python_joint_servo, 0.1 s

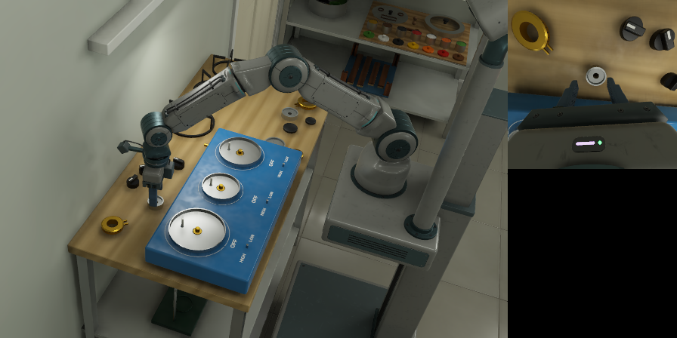R joints -21 53 11 71 -11 57 23, 627 291 53, 0 0 -100, 19 -98 0, 55. Torso joints 538. Base. Camera 143 1412 1246, 15 -74 -66, -95 -29 11
arm.servo_j([-0.366, 0.930, 0.197, 1.235, -0.191, 0.998, 0.395])
arm.gripper.move(0.055)
torso.move(0.538)
base.move(0.000, 0.000, 0.000)

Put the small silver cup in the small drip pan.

arm.servo_j([-0.360, 0.939, 0.195, 1.237, -0.192, 0.988, 0.390])
